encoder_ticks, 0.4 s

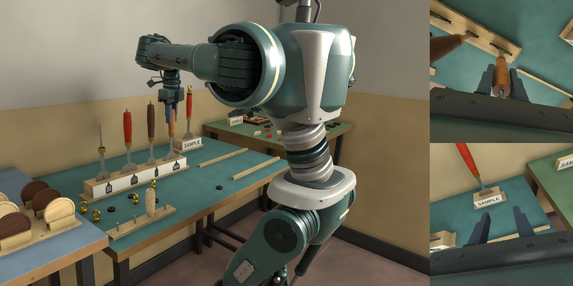R joints 32 78 -61 129 0 -54 87, 474 -331 207, 87 -7 -50, -9 -100 0, 42. L joints 93 0 -104 56 100 -80 -110, 547 -23 214, 1 0 -100, 26 -97 0, 26. Torso joints 423. Base. Camera -373 782 502, 62 -72 -30, -75 -66 4
2412,2940,1354,3519,2047,1437,3039,42,3106,2045,867,2686,3185,1136,800,26,423,0,0,2048

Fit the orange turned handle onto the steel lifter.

2412,2941,1354,3519,2047,1437,3039,42,3102,2045,867,2685,3182,1137,799,0,423,0,0,2048
